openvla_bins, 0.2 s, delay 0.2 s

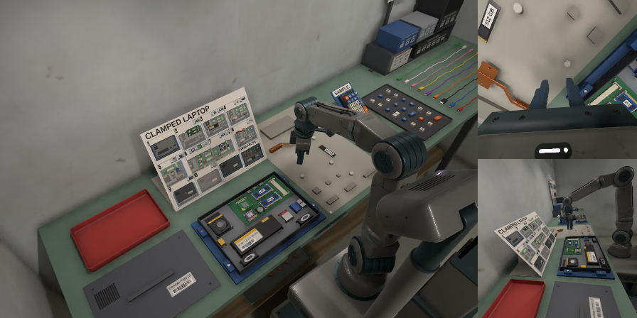R 226 -6 1239, 2 69 73, -15 72 -68, 31. Base. Camera 986, -2 -68 -73

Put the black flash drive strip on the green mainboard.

148 115 139 130 147 150 72 128 128 128
